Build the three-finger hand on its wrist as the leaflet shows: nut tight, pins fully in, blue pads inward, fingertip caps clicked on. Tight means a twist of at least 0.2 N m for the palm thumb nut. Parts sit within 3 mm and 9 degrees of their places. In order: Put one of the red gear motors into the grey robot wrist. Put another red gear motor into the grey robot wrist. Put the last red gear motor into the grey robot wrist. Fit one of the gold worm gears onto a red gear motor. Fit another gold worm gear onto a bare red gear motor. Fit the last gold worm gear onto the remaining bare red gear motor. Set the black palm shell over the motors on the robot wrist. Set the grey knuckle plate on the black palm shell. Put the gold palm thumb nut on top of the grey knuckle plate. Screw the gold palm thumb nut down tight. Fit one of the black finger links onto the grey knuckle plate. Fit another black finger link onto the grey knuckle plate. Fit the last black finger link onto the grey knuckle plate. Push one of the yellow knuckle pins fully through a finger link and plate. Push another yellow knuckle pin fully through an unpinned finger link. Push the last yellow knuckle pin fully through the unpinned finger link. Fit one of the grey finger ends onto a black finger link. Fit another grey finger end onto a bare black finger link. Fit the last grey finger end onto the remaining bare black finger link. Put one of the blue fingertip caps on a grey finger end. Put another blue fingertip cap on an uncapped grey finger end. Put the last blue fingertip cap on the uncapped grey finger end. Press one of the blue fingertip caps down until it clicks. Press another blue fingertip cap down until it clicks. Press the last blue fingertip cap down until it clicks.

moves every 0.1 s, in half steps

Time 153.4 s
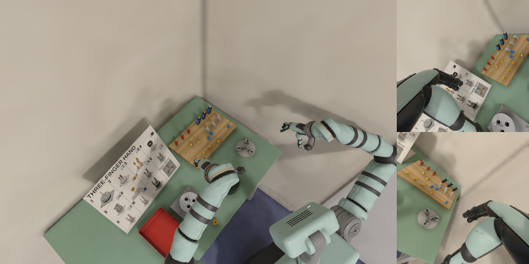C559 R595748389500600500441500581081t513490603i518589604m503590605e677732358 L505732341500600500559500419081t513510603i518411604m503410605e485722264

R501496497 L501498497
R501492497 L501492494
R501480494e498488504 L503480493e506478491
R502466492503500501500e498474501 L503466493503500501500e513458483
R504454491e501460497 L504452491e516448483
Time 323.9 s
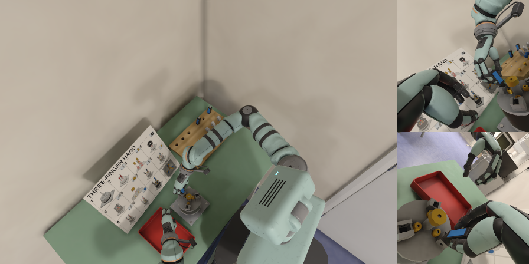C559 R478794348497600499437498422013t512527604i520553605m505553605e551735408 L470784316505586551545544422024t513479604i518442605m504442605e452734210

R502504499
R504504500
R504502500t501510497i499495498m500495498
Rt500503499i500498499m500498499
Rt500499500i500501500m500501500
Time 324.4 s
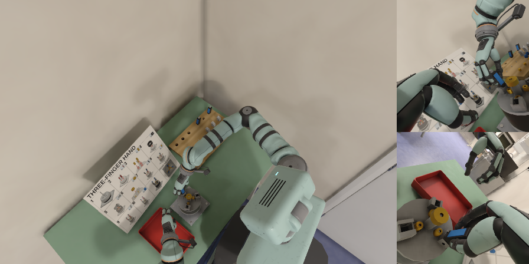C559 R478795348497600499438498422014t512526604i520553605m505553605e551736408 L470784316505586551545544422024t513479604i518442605m504442605e452734210

Rt500499500i500501500m500501500
Rt500498500i500502500m500502500
Rt500498500i500502500m500502500
R502498499t500496500i500504500m500504500
Ri500502500m500503500
hold
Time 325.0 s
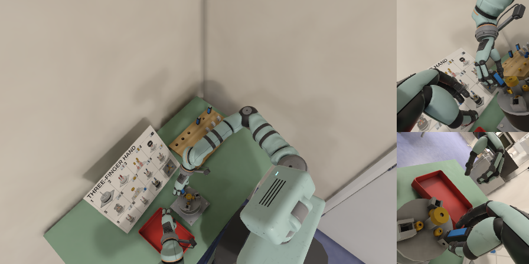C559 R478795348498600499438498422023t512522604i520558605m505558605e551736408 L470784316505586551545544422024t513479604i518442605m504442605e452734210

hold
hold
Rt501499500
Ri500501500
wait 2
R503484501
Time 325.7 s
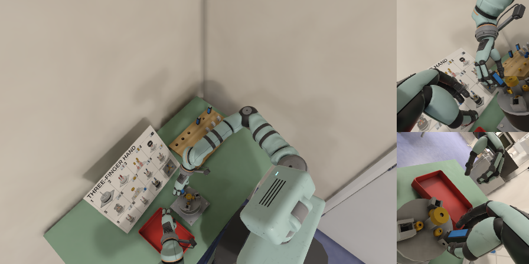C559 R478795348498600499438498422025t513520604i520559605m505558605e551736408 L470784316505586551545544422024t513479604i518442605m504442605e452734210

R503470501
R502452499
R503440501e497456502
R505446511500502500500e506460506
R507456526500506500500t500498500i500501500m501502500e517474508
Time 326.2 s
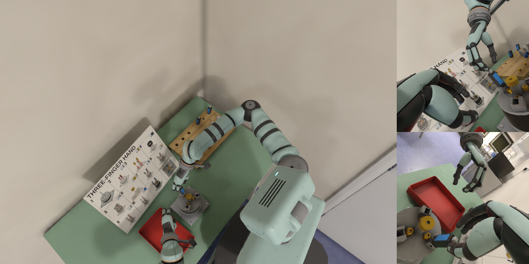C559 R479782350497600499436498423025t513520604i520559605m505558605e552728409 L470784316505586551545544422024t513479604i518442605m504442605e452734210

R510466550503516501500
R513474574504526502500t500499500m500501500
R517484584504532502500
R518492585504534502500
R515496585505534504500
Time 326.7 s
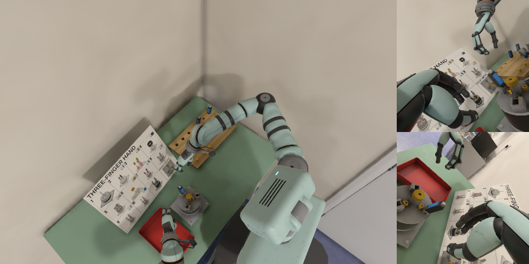C559 R482778371496600504418498443028t513519604i520560605m505560605e566722414 L470784316505586551545544422024t513479604i518442605m504442605e452734210

R516500582507536503500
R514502579506536501500
R514504576506534501500
R513506574507534503500
R513506574506536501500
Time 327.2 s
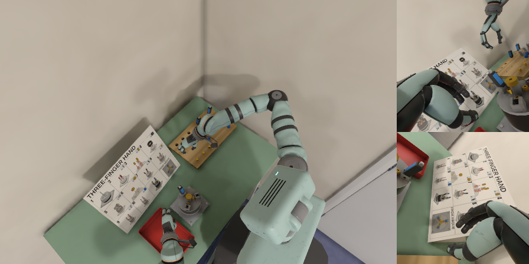C559 R486780393496599510404498473028t513519604i520560605m505560605e578720415 L470784316505586551545544422024t513479604i518442605m504442605e452734210

R512506573507536500500
R511508571507536500500
R514510571507536500500
R514512571507534500500
R512512573507534500500
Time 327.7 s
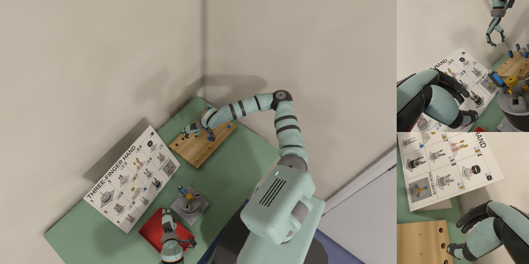C559 R489783414500599516400499507028t513519604i520560605m505560605e582720415 L470784316505586551545544422024t513479604i518442605m504442605e452734210

R512514573506536499500
R512516573506536499500
R510518574506536499500
R511520575508534497500e481508500
R514522579508534497500
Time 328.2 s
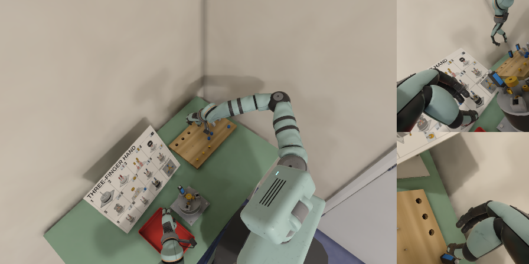C559 R492789436508598520408500540028t513519604i520560605m505560605e581722416 L470784316505586551545544422024t513479604i518442605m504442605e452734210

R513526581505536497500
R512532580505534497500
R512538573505530497500
R511540564505524497500
R508540542504512500500
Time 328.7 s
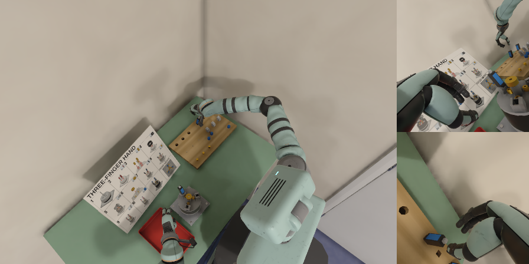C559 R496800456517597519423501564028t513519604i520560605m505560605e574729415 L470784316505586551545544422024t513479604i518442605m504442605e452734210

R504536521
R501526506
R502516499
R501508497
R501502497
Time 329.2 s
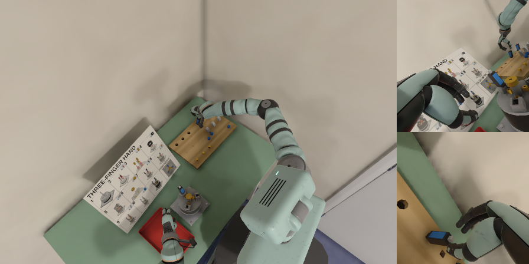C559 R496806458516597520423500564028t513519604i520560605m505560605e572733414 L470784316505586551545544422024t513479604i518442605m504442605e452734210

hold
R501498497
hold
hold
R502496499
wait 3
R501496497
hold
hold
R502496496
hold
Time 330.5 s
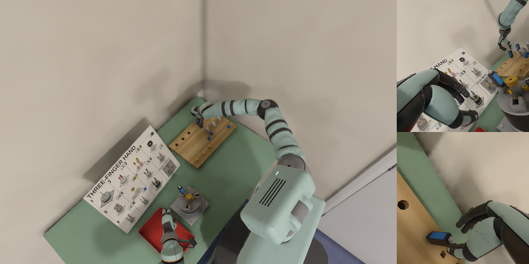C559 R495806458516597520423500564028t513519604i520560605m505560605e572734414 L470784316505586551545544422024t513479604i518442605m504442605e452734210

hold
R502508499
R502518499
R501524497
R501528497
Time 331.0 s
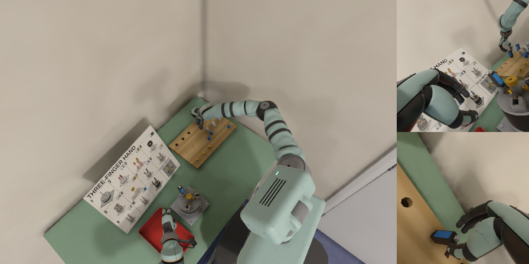C559 R496810458516597520423500564028t513519604i520560605m505560605e571736414 L470784316505586551545544422024t513479604i518442605m504442605e452734210

R501528497
R502524499t500502500i500498500m500498500
R501516497t500503500i500499500
R503508498t500508499i500497500m500497499
R503504498t500501500i500501500m500499500
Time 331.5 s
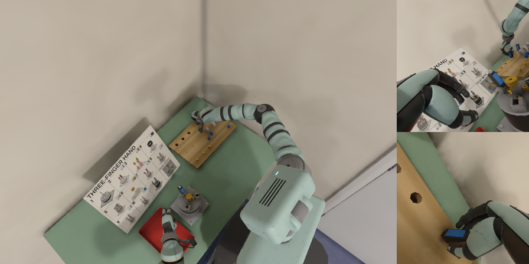C559 R496816458516597520423500564023t513522604i520558605m505558605e570740413 L470784316505586551545544422024t513479604i518442605m504442605e452734210

Rt500505499i500498500m500497499
R501498497t500497500i500499500m500500501
Rt500500501m500498500
Rt500502501i500496501m500496501
Ri500496500m500495500
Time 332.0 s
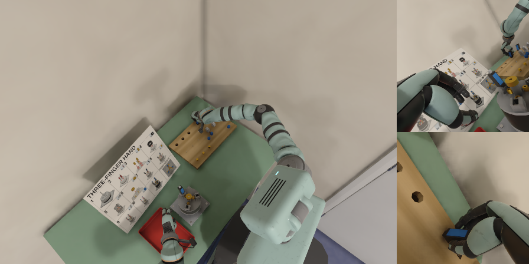C559 R496817458516597520423500564017t513524605i520555606m505554606e569740413 L470784316505586551545544422024t513479604i518442605m504442605e452734210

Rt500505500i500495500m500495500
Rt500501500i500494500m500499500
Rt500505499i500498500m500498499
Rt501510497i499497498m500496498
R502498499t501515495i499495497m500493497
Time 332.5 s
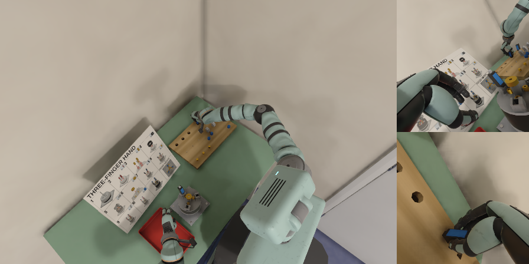C559 R496817458516597520423500564014t513526605i520553605m505552605e569740413 L470784316505586551545544422024t513479604i518442605m504442605e452734210

Rt501515495i499494498
Ri499493498m500493497
hold
hold
R501490497
R501482497
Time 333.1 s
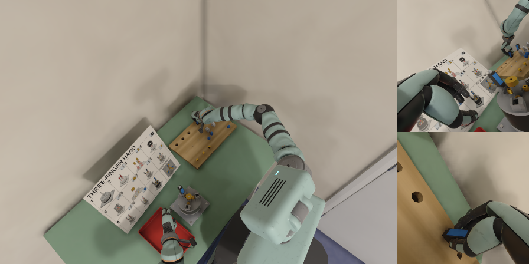C559 R495817458516597520423500564013t513527604i520553605m506552605e570740413 L470784316505586551545544422024t513479604i518442605m504442605e452734210

R502474499
R503468498500498500500
R502462487500496500500e506474506
R500458477500494500500
R499460468497484499500
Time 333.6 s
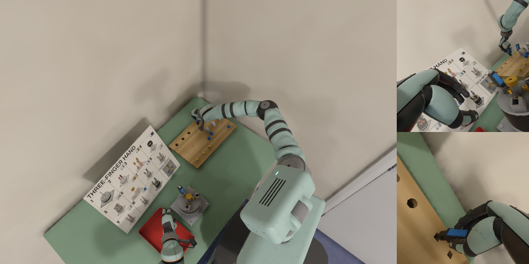C559 R495808455516597521421499561013t513527604i520553605m506552605e572734414 L470784316505586551545544422024t513479604i518442605m504442605e452734210

R500464462497472499500
R500470458497466499500
R499472453497464499500
R498474452496464498500
R498476452494464499500
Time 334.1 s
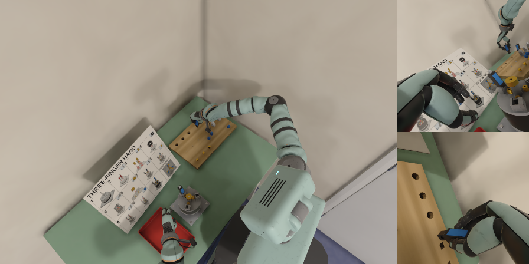C559 R495801444510597523406502535013t513527604i520553605m506552605e579728416 L470784316505586551545544422024t513479604i518442605m504442605e452734210

R499478453494462499500
R498480454497462499500
R498480454497462499500
R498482454496462498500
R499482456498464497500
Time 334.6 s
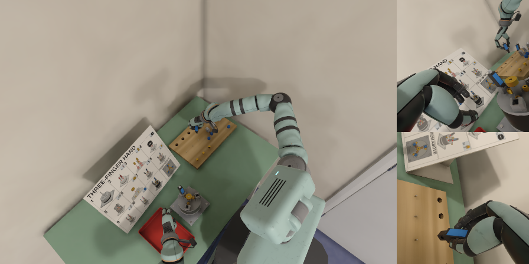C559 R494796432503597522400504499013t513527604i520553605m506552605e583724416 L470784316505586551545544422024t513479604i518442605m504442605e452734210

R499482456496464498500
R499484456496462498500
R499486456498462497500
R500486458498464497500
R498486459499464498500
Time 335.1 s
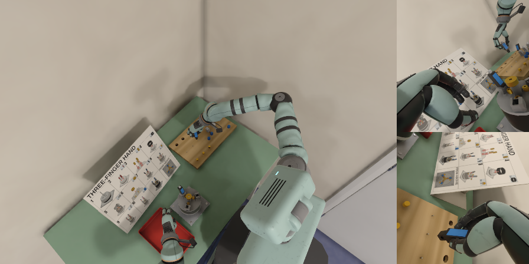C559 R493792420499598521407506464013t513527604i520553605m506552605e583723416 L470784316505586551545544422024t513479604i518442605m504442605e452734210

R498486459499462498500
R500486458498462497500
R498486459498464497500e486500500
R498486459498464497500
R498486459500464496500
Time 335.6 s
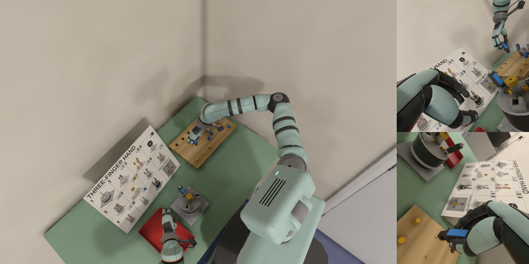C559 R492789409494598518426508434013t513527604i520553605m506552605e580724416 L470784316505586551545544422024t513479604i518442605m504442605e452734210

R499488461501464497500
R499488461499464498500
R501490460500464496500
R499488461501464497500
R498488459501462497500
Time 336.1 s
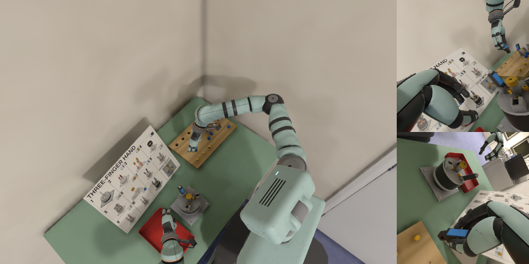C559 R491787398490598516453510412013t513527604i520553605m506552605e575726415 L470784316505586551545544422024t513479604i518442605m504442605e452734210

R499488461501462497500
R499490461501464497500
R499490461502464496500
R499488461502464496500
R498490459501464497500t502514496m499492497e464496492
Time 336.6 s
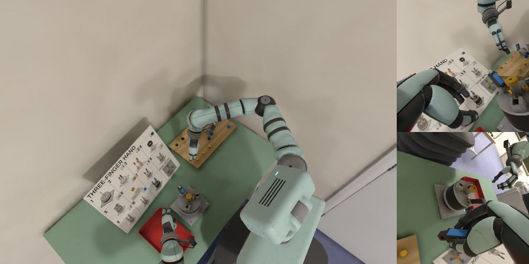C559 R490784387488598513488512401013t513527604i520553605m506552605e567727414 L470784316505586551545544422024t513479604i518442605m504442605e452734210

R498490459502464499500
R498490459503464498500
R500490458502464496500
R500490458501464497500
R500490458502464499500
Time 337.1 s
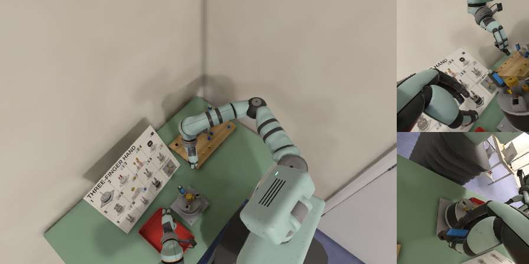C559 R489782376486598510523513404013t514527605i520553605m505552605e557726411 L470784316505586551545544422024t513479604i518442605m504442605e452734210

R498492459503462498500
R500492458503462498500
R500492458503464501500
R500492458503464501500
R499492456502464499500
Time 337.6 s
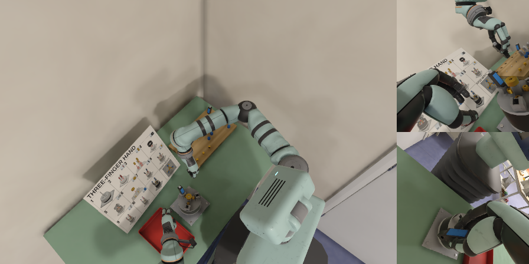C559 R488781364483598508556516418013t514527605i520553605m505552605e546726406 L470784316505586551545544422024t513479604i518442605m504442605e452734210

R499494456502464499500
R500494455503464501500
R499492453503464501500
R499494453503464501500
R498496452503464501500
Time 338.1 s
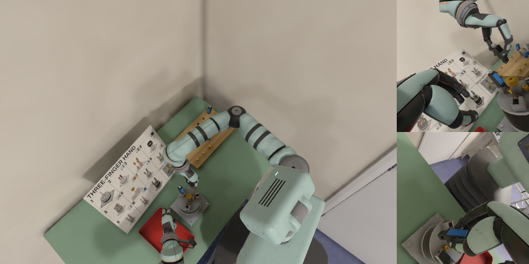C559 R487780351481598504580518443013t514527605i520553605m505552605e536725399 L470784316505586551545544422024t513479604i518442605m504442605e452734210

R500496451503464501500
R500496451503464501500
R499500449504464502500t500514495
R498502447502464503500
R499506446501470502500
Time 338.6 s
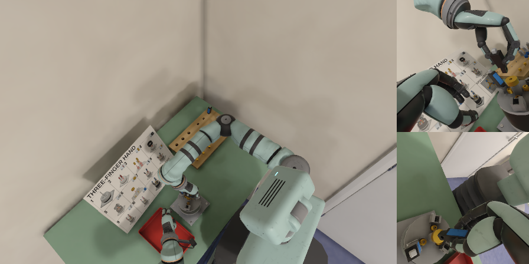C559 R486780337479598500595520475013t513527605i520553605m505552605e525725388 L470784316505586551545544422024t513479604i518442605m504442605e452734210

R499512449501478502500
R499520461501488502500
R501526476500496500500
R503518489
hold
